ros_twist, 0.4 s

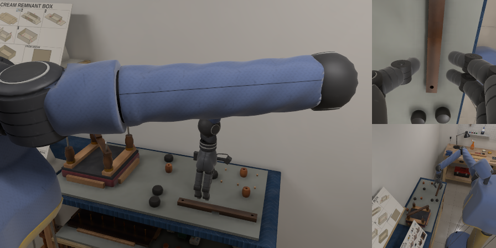R 568 -458 104, -1 1 -100, -100 1 1, 40, tips 0 -32 177, 15 30 178, -15 30 178. Base. Camera -352 -666 801, 87 27 -41, 30 -95 1

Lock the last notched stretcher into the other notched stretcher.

twist: {linear: {x: -0.002, y: -0.001, z: -0.016}, angular: {x: 0.00, y: 0.00, z: 0.00}}
gripper: {position: 0.040}
thumb: {thumb_x: 0.000, thumb_y: 0.000, thumb_z: 0.000}
index: {index_x: 0.000, index_y: 0.000, index_z: 0.000}
middle: {middle_x: 0.000, middle_y: 0.000, middle_z: 0.000}
cmd_vel: {linear: {x: 0.000, y: 0.000}, angular: {z: 0.000}}
